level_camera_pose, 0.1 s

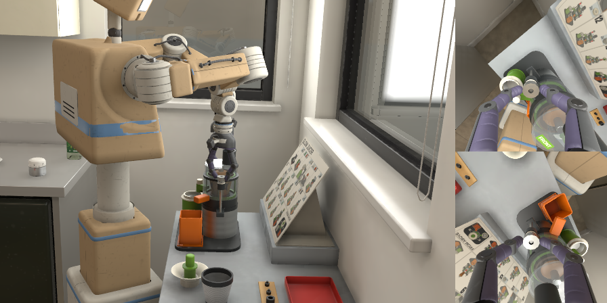R -1 509 1609, 0 100 0, -85 0 53, 27, tips 0 -22 146, 0 22 147. L -5 511 1807, 0 100 0, 85 0 -53, 27, tips 0 22 146, 0 -22 147. Base. Camera 1525, 1 26 97, 100 -4 0
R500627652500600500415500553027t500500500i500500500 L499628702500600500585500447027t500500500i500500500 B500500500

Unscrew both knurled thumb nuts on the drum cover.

R500627652500600500435500576011t500500499i500494500 L499628702500600500565500424024t500496500i500499500
